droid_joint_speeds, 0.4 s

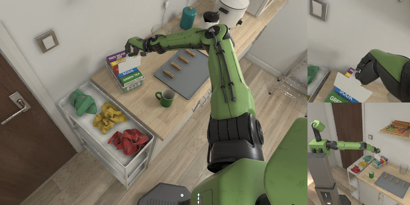R joints -42 91 70 -3 125, 433 -694 282, 32 0 -95, 71 -66 24, 0, tips 17 45 121, 21 59 124, 4 56 123, -10 40 66. Torso joints 930. Base. Camera 280 38 1049, -1 -52 -85, -99 -14 10

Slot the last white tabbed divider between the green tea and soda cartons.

[0.00, 0.00, 0.01, -0.03, 0.01, 1.00, 0.000, 0.000, 0.000, 0.000, 0.000, 0.000, 0.000, 0.000, 0.000, 0.000, 0.000, 0.000, -0.066, 0.000, 0.000, 0.000]
